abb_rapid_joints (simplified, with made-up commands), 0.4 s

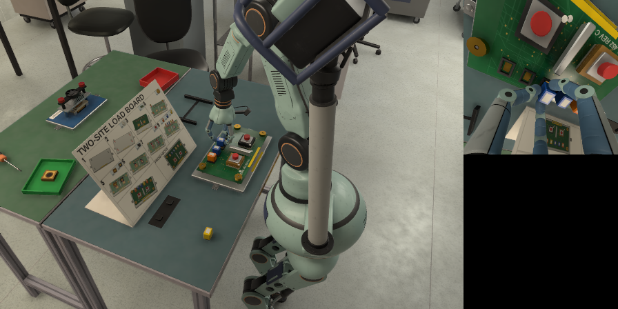R joints 36 12 132 14 31 -127, 271 -191 69, 2 4 -100, 19 98 5, 22, tips 0 -8 145, 22 11 146, -22 12 146. Torso joints 275. Base. Camera 11 847 987, 15 -71 -68, -98 -22 1
MoveAbsJ [35.7,12.0,132.5,14.3,30.6,-126.9], v10, fine, tool0;
g_MoveTo 22.1;
Set_thumb [0.0,-7.9,145.4];
Set_index [21.7,11.5,146.3];
Set_middle [-21.7,11.7,146.0];
Set_torso [274.8];
Set_base [0.0,0.0,0.0];

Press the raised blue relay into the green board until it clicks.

MoveAbsJ [35.7,10.5,132.3,13.6,32.1,-126.1], v30, fine, tool0;
g_MoveTo 43.0;
Set_thumb [0.0,-26.9,146.4];
Set_index [24.8,14.1,146.4];
Set_middle [-25.8,14.4,146.2];
Set_base [0.0,0.1,0.0];
